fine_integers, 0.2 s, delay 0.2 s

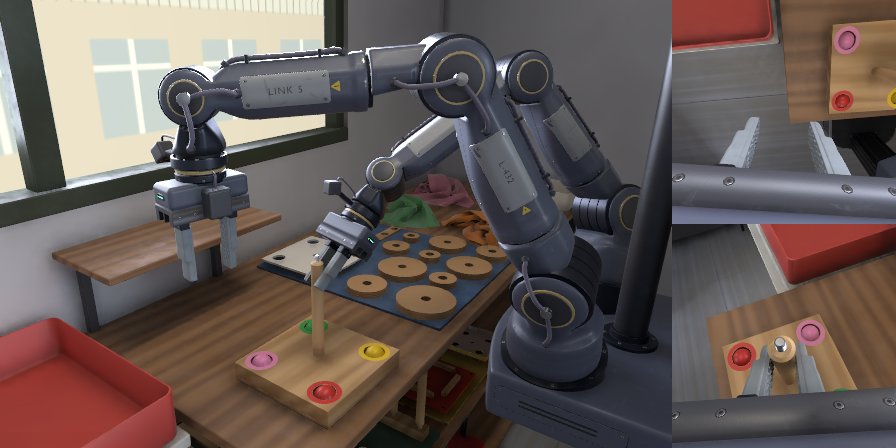R 434 291 195, 20 68 -71, 96 -29 0, 21. L 433 520 309, 0 0 -100, -18 -98 0, 50. Base. Camera -85 923 591, 57 -75 -34, -80 -60 0
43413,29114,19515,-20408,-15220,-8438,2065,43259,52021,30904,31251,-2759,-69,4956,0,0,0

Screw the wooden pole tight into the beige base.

43315,29101,19480,-20383,-15257,-8427,4904,43256,52009,30913,31260,-2759,-71,4956,1,-2,1
